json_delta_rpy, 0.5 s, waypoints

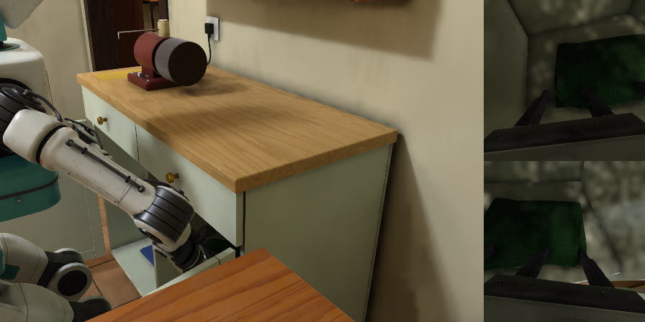R 483 -288 419, 62 -17 -76, -29 -96 -2, 79. L 522 -72 421, 67 -5 -74, -9 -100 -1, 80. Camera -40 -1062 1226, 52 75 -41, 82 -57 1

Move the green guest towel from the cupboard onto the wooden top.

{"right": {"position": {"x": 0.7, "y": 3.5, "z": -2.4}, "rotation": {"roll": 0.0, "pitch": 0.1, "yaw": 0.4}, "grip": 0.54}, "left": {"position": {"x": -0.7, "y": -1.4, "z": -2.0}, "rotation": {"roll": 0.3, "pitch": 0.2, "yaw": -0.5}, "grip": 0.47}}
